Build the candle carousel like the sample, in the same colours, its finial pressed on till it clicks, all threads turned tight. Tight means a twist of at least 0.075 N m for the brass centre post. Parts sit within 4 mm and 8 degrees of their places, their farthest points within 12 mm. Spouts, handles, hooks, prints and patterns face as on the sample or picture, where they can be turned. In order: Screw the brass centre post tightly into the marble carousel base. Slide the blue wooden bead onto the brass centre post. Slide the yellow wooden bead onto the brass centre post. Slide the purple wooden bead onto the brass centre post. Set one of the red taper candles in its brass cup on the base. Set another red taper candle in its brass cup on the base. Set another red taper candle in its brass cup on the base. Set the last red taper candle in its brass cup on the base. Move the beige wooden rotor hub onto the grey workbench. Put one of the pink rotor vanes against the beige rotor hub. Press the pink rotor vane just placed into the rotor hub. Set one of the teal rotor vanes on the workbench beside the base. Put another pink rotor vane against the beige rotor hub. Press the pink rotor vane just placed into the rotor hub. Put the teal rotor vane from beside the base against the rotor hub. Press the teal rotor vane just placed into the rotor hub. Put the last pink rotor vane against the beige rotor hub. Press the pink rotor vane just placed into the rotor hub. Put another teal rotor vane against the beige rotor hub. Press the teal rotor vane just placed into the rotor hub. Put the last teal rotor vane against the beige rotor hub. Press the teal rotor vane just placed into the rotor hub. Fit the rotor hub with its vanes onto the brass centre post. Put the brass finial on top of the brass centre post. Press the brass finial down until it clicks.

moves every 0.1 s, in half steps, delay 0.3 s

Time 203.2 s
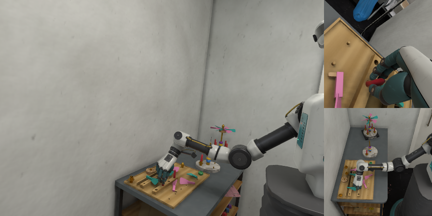C506 R516621485486598510441500419005t516536624i523556626m506556626r490540563l479539557e599570458

R501494497
R501488497
R501476497r499501499l500501499
R501464497500504500500
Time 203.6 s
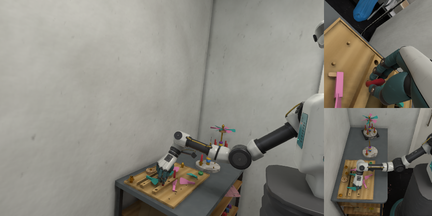C506 R516621485486598510441500419005t516536624i523556626m506555626r490540559l479539554e599570458

R502452496499508498500
R502446496500510500500r500502499l500501499
R501454497500510500500
R501466497500508500500
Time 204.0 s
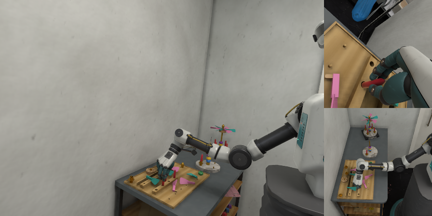C506 R516616485486598510440500420005t516536624i523556626m506556626r490541558l478540553e599570457

R501480497
R501492497500502500500
hold
hold
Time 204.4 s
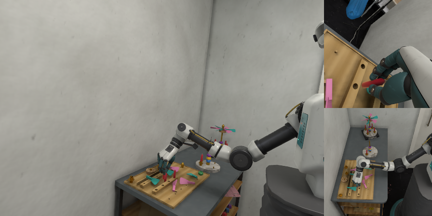C506 R516608485487598511435500424005t516536624i523556626m506556626r490543557l478541552e600571456

B501500501
B507498511
B516496527
B524495541
B526495543
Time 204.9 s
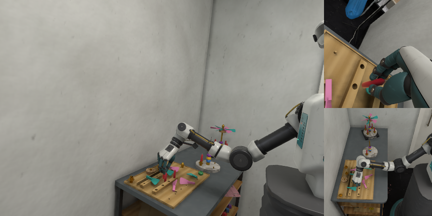C506 R516608485487599511435500424005t516536624i523556626m506556626r490543557l478541552e600571456

B520496533
hold
hold
hold
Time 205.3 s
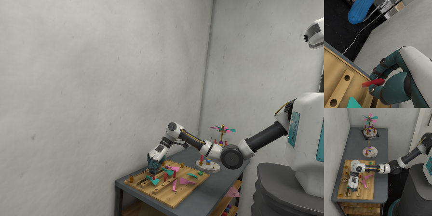C506 R500608478486599509443499418005t516536624i523556626m506556626r490543557l478541552e586571458

hold
hold
hold
Rt499507498
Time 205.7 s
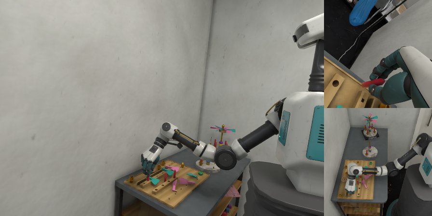C506 R497607476485598509445500417005t516536624i523556626m506556626r490543557l478541552e584572457

hold
hold
hold
hold
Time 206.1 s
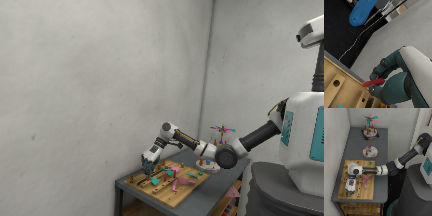C506 R496608476486599509445500417005t516536624i523556626m506555626r490543557l478541552e583571458

R497494499500504500500
R494492502500508500500
R491486504500516500500
R488482508500522500500
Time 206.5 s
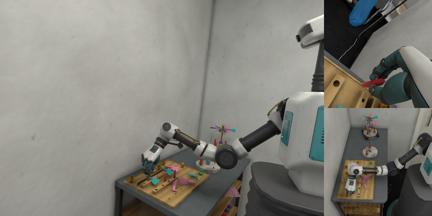C506 R497608476485599509445500417005t515535624i523556626m506555626r490543557l478541552e583571458

R483480511500528500500
R475480514500534500500
R470482517500536500500
R467484519500538500500
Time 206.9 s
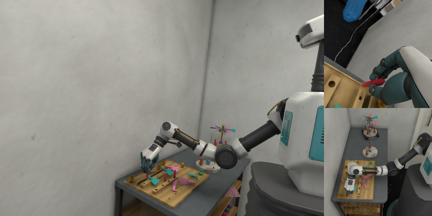C506 R494606478487599510436500423005t515535624i523556626m506555626r490543557l478541552e583571457

R465488523501538502500
R463494524503536501500
R460496526502536499500t499509497i500496498m499495497r500500499
R460502526500536500500t499510497m499494497l500500499
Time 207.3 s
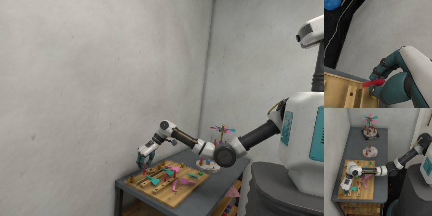C506 R488603482490599513419499442005t515535624i523556626m506555626r490543557l478541552e580568456

R460510526501534502500t500511497i500495498
R463518524501530502500i499496499
R473520517501522502500
R483520511500516500500
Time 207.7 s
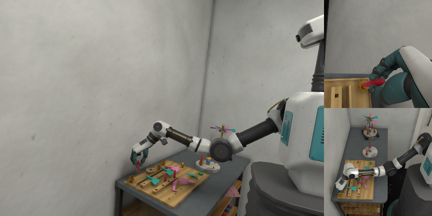C506 R480603488494599515406500465005t515536624i524555625m506555625r490543556l478541552e575562456

R492516505
R498508501
R502502499503502501500
hold
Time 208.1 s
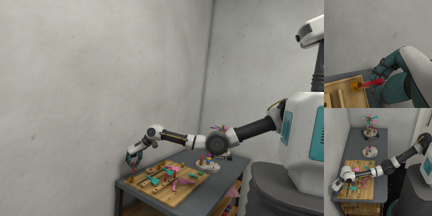C506 R474608492497599515402500482004t515536624i524555625m506555626r490543556l478541551e570555458

hold
hold
R502510499497500502500
R502522499492500503500
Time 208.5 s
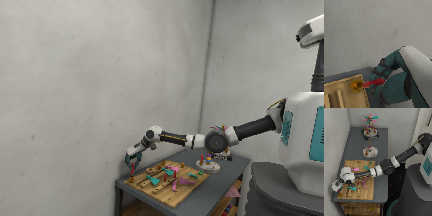C506 R473609493497599516401500484004t515536624i524555625m506555626r490543556l478541551e570554458

R502520499
R501510497
R501508497
R502508496
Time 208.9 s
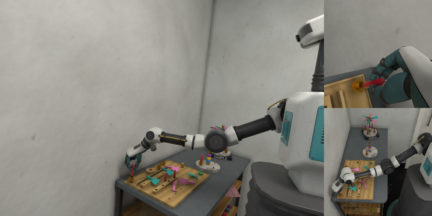C506 R473612493496599514401499484004t515536624i524555625m506555626r490543556l478541551e570554459

hold
R504504495
hold
hold
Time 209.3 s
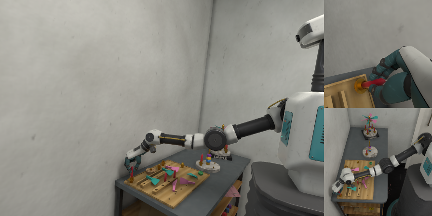C506 R473615493496599513401498484004t515536624i524555625m506555626r490543556l478541551e569552459

R503510498t500512496i499494498m500493497
R505518497t501517494i498492497m500491496
R505522497t501518493
R504522495
